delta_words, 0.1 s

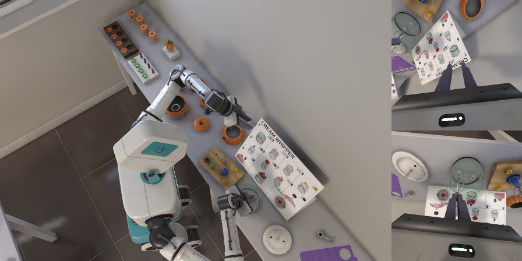R 142 1523 415, 48 83 28, -49 -1 87, 6. L 131 1317 702, 57 82 3, -4 -1 100, 30. Base. Camera 2479, -7 89 46, 100 8 0

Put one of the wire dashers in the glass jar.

R down 16 near 1 close 6 L right 0 B500500500
